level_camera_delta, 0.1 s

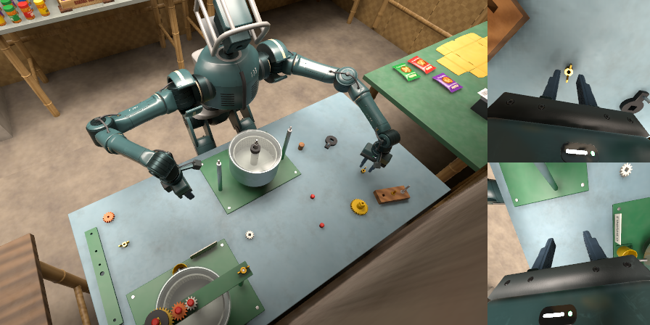R -162 855 441, 20 97 14, 56 1 -83, 54. L 606 1018 659, 0 100 0, -80 0 60, 32. Base. Camera 1061, 4 84 55, 100 -5 0

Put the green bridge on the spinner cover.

R457518464501528497503 L500500500
